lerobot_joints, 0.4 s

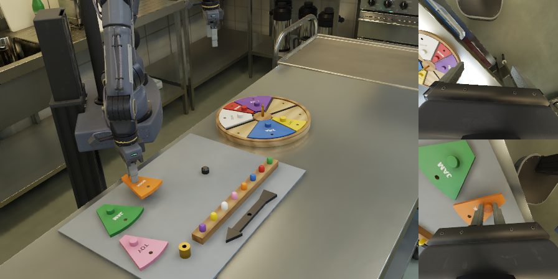R joints 46 7 -46 122 10 33 -118, 60 -515 910, 0 0 -100, -32 95 0, 20. L joints -28 19 -5 99 -18 71 30, 413 113 1078, 0 0 -100, 0 100 0, 110. Torso joints 537. Base. Camera 147 -1597 1666, 11 85 -52, 98 -17 -6
{"right_j1.pos": 46.4, "right_j2.pos": 6.5, "right_j3.pos": -46.4, "right_j4.pos": 122.1, "right_j5.pos": 9.7, "right_j6.pos": 33.5, "right_j7.pos": -117.6, "right_grip.pos": 18, "left_j1.pos": -28.1, "left_j2.pos": 19.2, "left_j3.pos": -5.4, "left_j4.pos": 99.3, "left_j5.pos": -17.7, "left_j6.pos": 70.5, "left_j7.pos": 30.2, "left_grip.pos": 100, "t1.pos": 537.2, "forward.pos": 0.0, "left.pos": 0.0, "turn_left.pos": 0.0}

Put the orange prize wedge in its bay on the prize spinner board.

{"right_j1.pos": 37.4, "right_j2.pos": -7.7, "right_j3.pos": -37.7, "right_j4.pos": 125.2, "right_j5.pos": -14.5, "right_j6.pos": 42.0, "right_j7.pos": -72.6, "right_grip.pos": 0, "left_j1.pos": -28.1, "left_j2.pos": 19.2, "left_j3.pos": -5.4, "left_j4.pos": 99.3, "left_j5.pos": -17.7, "left_j6.pos": 70.5, "left_j7.pos": 30.2, "left_grip.pos": 100, "t1.pos": 537.1, "forward.pos": -0.1, "left.pos": 0.1, "turn_left.pos": 0.0}
